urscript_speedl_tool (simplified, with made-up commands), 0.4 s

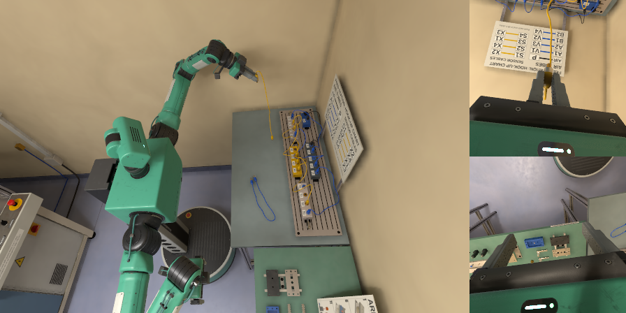R -229 925 98, 0 100 0, 0 0 100, 110. L 2 718 905, 75 66 -5, 7 -1 100, 13. Base. Camera 1298, -10 83 55, 99 12 0

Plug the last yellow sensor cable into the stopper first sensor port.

right: speedl(in_tool([0.000, 0.000, 0.000, 0.00, 0.00, 0.00]), a=5)
right: rq_move(0)
left: speedl(in_tool([0.000, 0.000, 0.000, 0.00, 0.00, 0.00]), a=5)
left: rq_move(254)
set_base([0.000, 0.000, 0.000])
